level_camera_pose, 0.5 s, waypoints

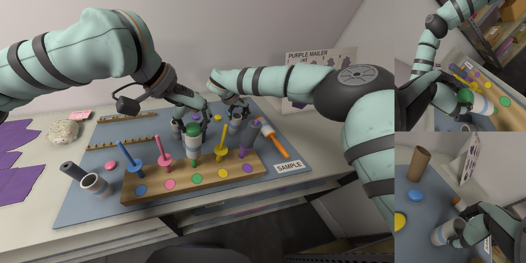R 165 383 436, 0 100 0, 98 0 20, 39, tips 12 14 105, 18 66 106, 3 66 106. L -13 232 227, -1 100 0, -98 0 -20, 29, tips 13 -19 104, 18 -60 105, 4 -61 105. Base. Head 3 36. Camera 1303, -1 74 68, 100 1 0
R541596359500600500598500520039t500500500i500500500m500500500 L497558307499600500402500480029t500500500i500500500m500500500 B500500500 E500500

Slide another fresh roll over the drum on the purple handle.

R541596359500600500598500520025t501503500i500498500m500499500 L497558307500600500402500480015t502474491i499517495m500510497 E500499
